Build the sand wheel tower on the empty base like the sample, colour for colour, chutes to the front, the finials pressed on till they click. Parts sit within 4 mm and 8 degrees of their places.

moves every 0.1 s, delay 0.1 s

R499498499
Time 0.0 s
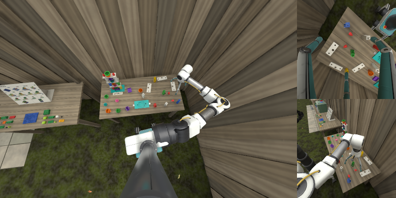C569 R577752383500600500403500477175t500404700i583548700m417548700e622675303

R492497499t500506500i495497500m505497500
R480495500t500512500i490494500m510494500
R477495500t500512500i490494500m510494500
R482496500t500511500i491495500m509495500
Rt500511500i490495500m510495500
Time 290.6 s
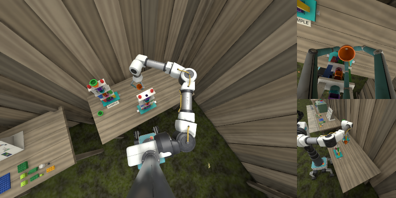C569 R473714364499600501596500527053t500468699i528517699m471517699e560637338

R509428479499490499500
R510429480499490500500
R509429479500489500500
R510431477500489500500
R511436473500489500500i480488494m522487494e508472488
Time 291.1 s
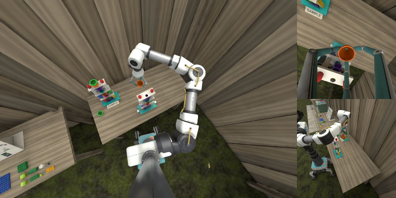C569 R478685356499600501591500541053t500468699i528517699m471517699e563624333

R516448466500490499500e515476487
R521462458500490499500
R525479450500490499500
R526493447499491500500
R523505452499492500500
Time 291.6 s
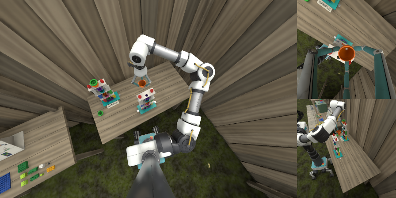C569 R484668343499600501585500553053t500468699i528517699m471518699e569618330

R518511462499494500500
R511514475
R505513487e510505498
R501509494
hold
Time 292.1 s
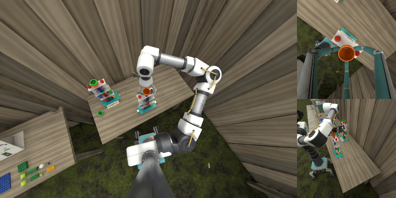C569 R491673329499600501580500560053t500468699i528517699m471518699e578620327

hold
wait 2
R499500499
R499501499
R498503499
R498505499500500499500
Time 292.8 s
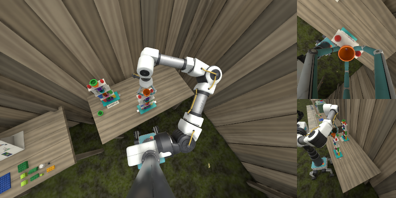C569 R491674329499600500580500560053t500468699i528517699m471518699e578621328

R499506499
R499507499
R499507499
R499507498
R499506498
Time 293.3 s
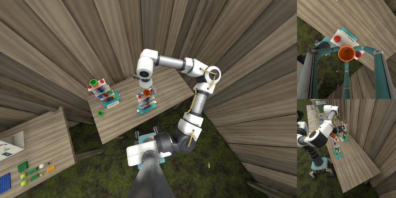C569 R491676329500600500580500560053t500468699i528517699m471518699e578622328

R499506498
R499505499
Ri479489494m522486494
R499502499
hold
